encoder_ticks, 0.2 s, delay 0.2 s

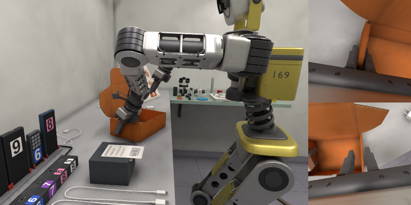R joints 85 48 -83 131 60 -96 85, 418 -168 183, 48 -10 -87, -10 -99 5, 25. L joints 95 17 -124 98 55 -54 85, 502 47 34, 48 -5 -87, -24 -97 -7, 12. Torso joints 385. Base. Camera 140 786 354, 26 -94 -23, -96 -28 2
3017,2597,1098,3542,2729,958,3018,25,3127,2240,638,3165,2675,1435,3017,12,385,0,0,2048

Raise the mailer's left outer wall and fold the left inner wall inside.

3016,2597,1098,3542,2729,959,3018,25,3100,2164,673,3116,2698,1340,3118,11,385,0,0,2048
